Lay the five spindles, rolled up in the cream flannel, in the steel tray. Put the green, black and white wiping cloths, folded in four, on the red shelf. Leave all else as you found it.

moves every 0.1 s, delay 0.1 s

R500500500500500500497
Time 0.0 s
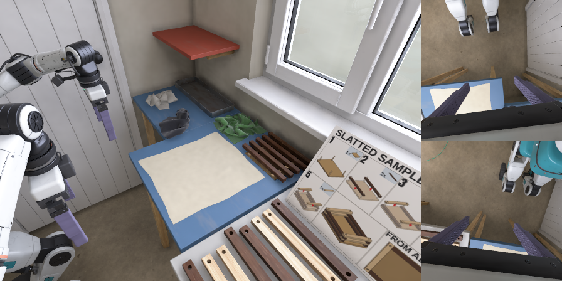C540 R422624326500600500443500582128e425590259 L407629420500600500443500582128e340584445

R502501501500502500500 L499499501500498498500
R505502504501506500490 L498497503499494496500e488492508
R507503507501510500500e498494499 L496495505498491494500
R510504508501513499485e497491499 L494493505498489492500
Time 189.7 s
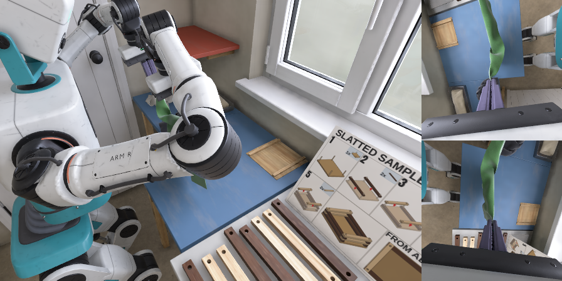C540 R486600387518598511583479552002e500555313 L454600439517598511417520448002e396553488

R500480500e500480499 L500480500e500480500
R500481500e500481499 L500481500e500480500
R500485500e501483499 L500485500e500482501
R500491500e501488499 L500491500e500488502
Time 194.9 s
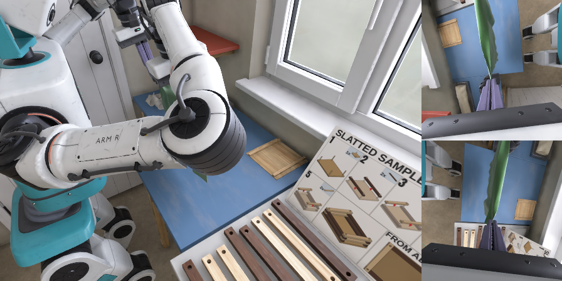C540 R490589381518598511583479552002e500546305 L451589444518598511417521448002e391543491

hold
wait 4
R498504498 L497502499
R496509497 L495505497
R493513495500500501500 L493508495500500501500
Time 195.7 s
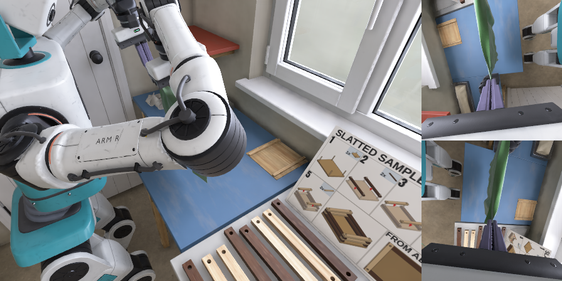C540 R489590381518598511583479552002e500546305 L450590443518598511417521449002e391543491

R492515494 L492510495
R492517494499500501500 L491511494500500501500
R491517495 L491511495500499501500
R491517495 L491511495499499501500
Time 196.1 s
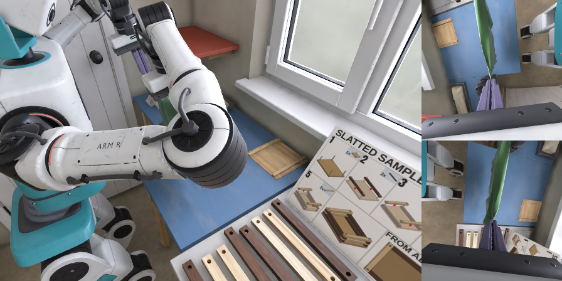C540 R486597378517598510583480552002e500549303 L447594441517598511417520448002e391544492

R491517494500500501500 L491510494499500501500
R491517494e499504495 L491510494
R492516494499500501500 L491511495500500501500
R493516496 L492512496
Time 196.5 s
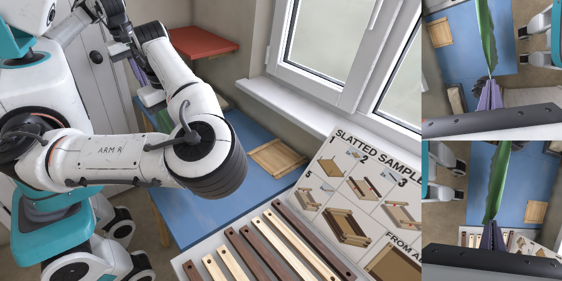C540 R482605376516598510583481552002e500551301 L443599438516598510417519448002e391546492

R495517497 L495512497499500501500
R499517499 L500514499
R504517502500500501500 L504515502500499501500
R509514505 L508514506
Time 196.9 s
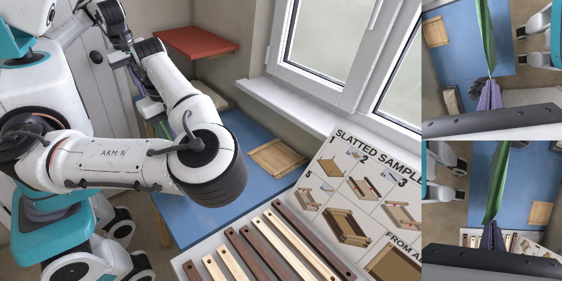C540 R481612375515598509583482552002e501554301 L442605437515598509416517448002e391548493

R512511507 L512511508500500501500
R513510508499500501500 L514510509
R514510509 L514510508499500500500
R514511508 L513511508499500501500e501505501
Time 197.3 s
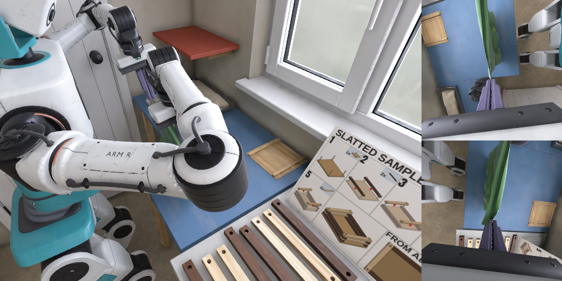C540 R486617378513599508584485552002e502558302 L447610441513599509416516447002e393552494

R513513507499500501500 L512512508
R512513507 L512513507500500501500
R512513508 L512513507499500501500
R512513508500500501500 L512513508499500501500
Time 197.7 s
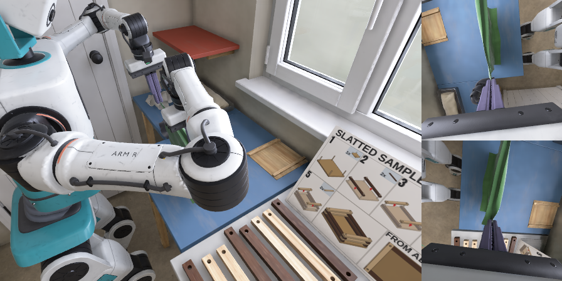C540 R491623382511599507584487552002e503561304 L452615444511599508416513447002e394555494

R511513507 L512513508
R512513507499499501500 L512513507500500501500
R512513507499499501500e501501507 L511513507499500501500
R512513507499500501500e501501506 L511514508499500501500
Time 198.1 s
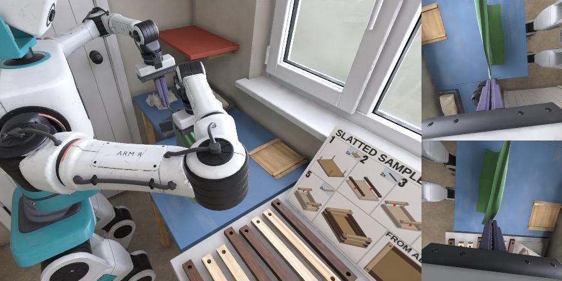C540 R496629385509599506584489553002e504564307 L457621447509599507416511447002e396558494

R512513507e502506506 L512513508e504505499
R512513507500500501500 L512513507500500501500e506502498
R512514507500500501500 L512514507499500501500
R512514507499500501500 L512513507499500501500
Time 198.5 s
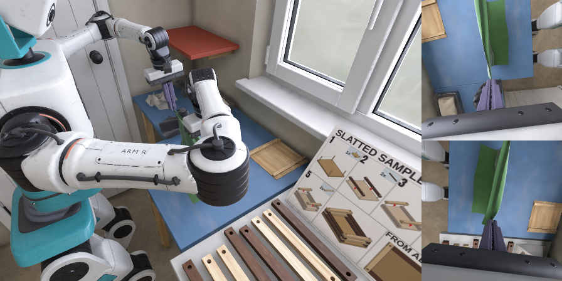C540 R502634388507600505584491553002e504566310 L463627450507600505415509447002e398561493

R511513508499500501500 L511513508
R511513507499500501500 L511513507500500501500
R512513507 L512513507499500501500
R512513507500500501500 L512513507499499501500
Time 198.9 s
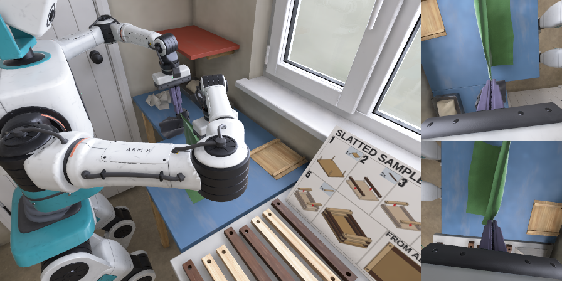C540 R507640391506600503585493553002e505569314 L468633454505600504415507447002e401564492

R512513507499500501500 L512513508499500501500
R512513507499500501500 L512513507
R511513507 L511513507500500501500
R509510505500500501500 L508510506
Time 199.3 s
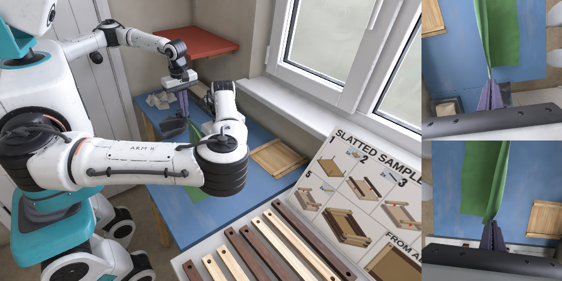C540 R512646395504600502585496553002e505571318 L473639457504600503415504447002e404567490

R506506504 L506506504
L503503502500500500500
R501501500
hold
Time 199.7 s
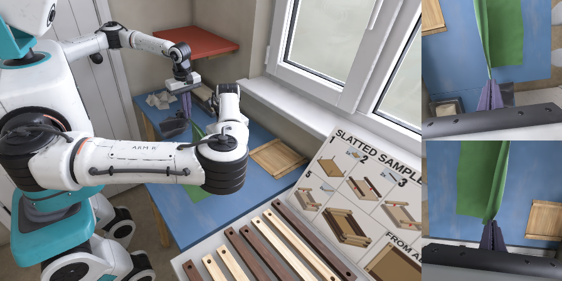C540 R514649396503600502585496553002e505573320 L475641459503600503415504447002e406569489

hold
R497501498 L496501497
R493503496 L492503495499499500500
R491505493 L489505492
R490505492 L488506490
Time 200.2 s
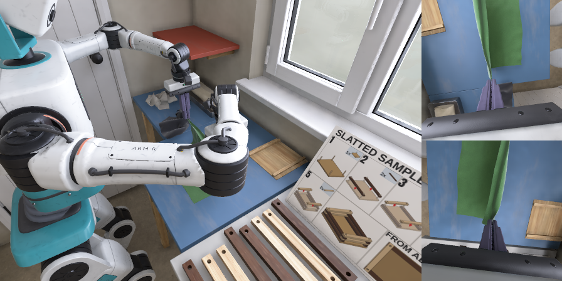C540 R513649395503600502585496553002e505573319 L473642457503600502415504447002e405569490

R489506492499500501500 L486507489
R489506492 L486507490
R489506493 L486508491
R489507493 L487509491499500501500
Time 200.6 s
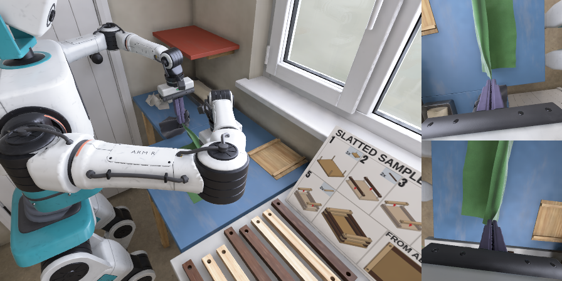C540 R509652392503600502585497553002e505574316 L468644453503600502416504447002e402571491

R490508494 L488511491
R492509495499500501500 L490513492499500501500
R493510495 L490514493
R493510495499500501500 L490514493499500501500
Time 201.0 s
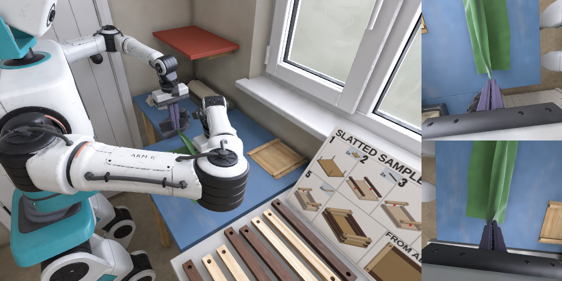C540 R504655389502600501585498553002e505576314 L463649449502600501416502447002e401573492

R493510494 L490514493
R493510495500500501500 L490514493499500501500
R493510495500499502500 L490514493
R493510496 L491514493
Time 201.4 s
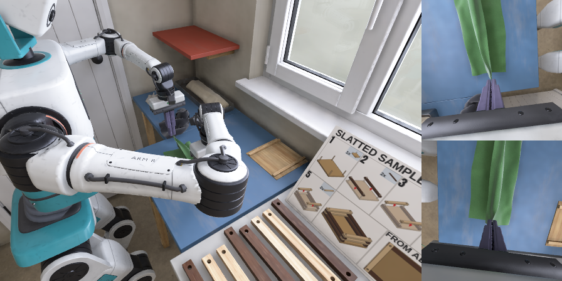C540 R501659387501600500585499553002e504578313 L459655446501600500415501447002e400576492

R494511496499500501500 L492515494
R495512496 L493516494500500501500
R496513497e500501500 L494517495
R496513497e500502499 L494517495e500506499
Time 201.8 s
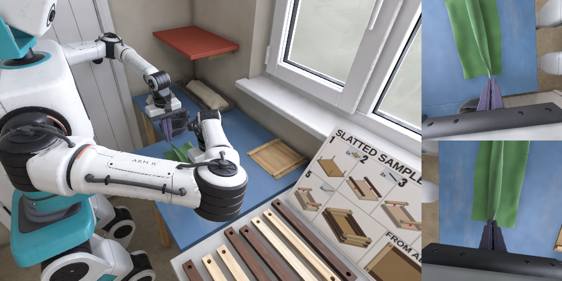C540 R498665385499600499585501553002e504580312 L455662443500600500415500447002e400580492

R497512498 L495516496e500506499
R497513498 L496516497e500506499
R499511499 L498513499
R500507499 L499509500
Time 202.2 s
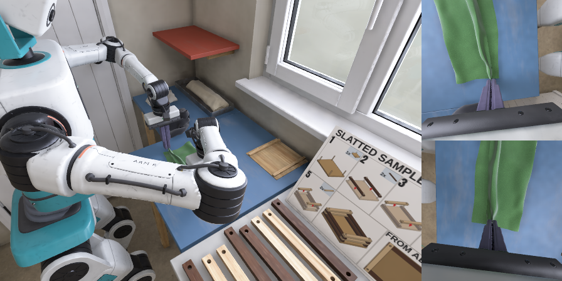C540 R497670384499600499585501553002e504582312 L452670441500600500415500447002e400583491

hold
L500502500
L500502500500500500500
hold
hold
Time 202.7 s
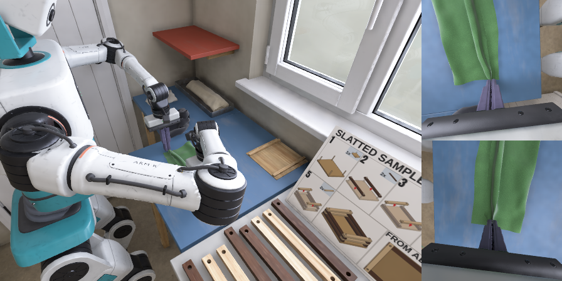C540 R497672383499600499585501553002e504583312 L452671441500600500415500447002e400584491

R500502501
R500503501 L500501500
R500504500
R500503500500500499514 L500501500500500500514
